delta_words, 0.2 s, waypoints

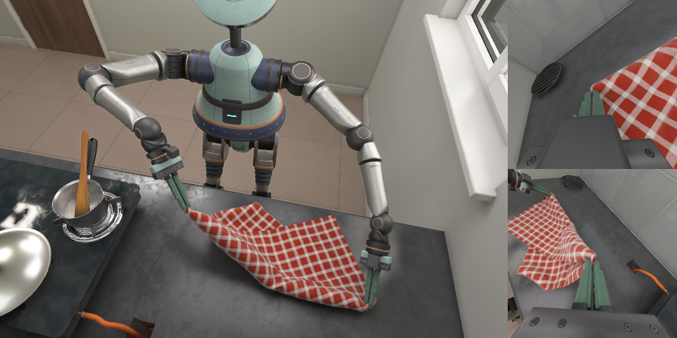R -175 752 440, 40 69 -60, -75 -13 -65, 2. L 367 952 240, -18 53 -83, -81 40 43, 2. Camera 1014, 2 80 60, 100 -3 0

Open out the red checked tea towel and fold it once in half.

R right 0 close 2 L right 0 tipaway 0 open 34
